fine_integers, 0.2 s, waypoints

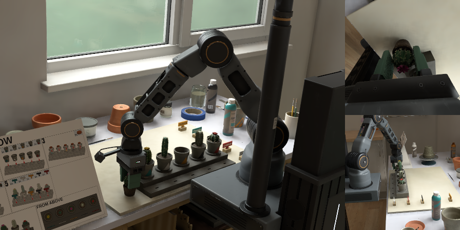R 307 337 62, 0 -1 -100, 99 -16 0, 42. Base. Camera -858 1238 846, 69 -63 -35, -65 -75 7
30730,33674,6235,23878,20324,-115,4213,0,0,0

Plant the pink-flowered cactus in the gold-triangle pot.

30764,33549,6225,23880,20328,-105,574,2,1,2
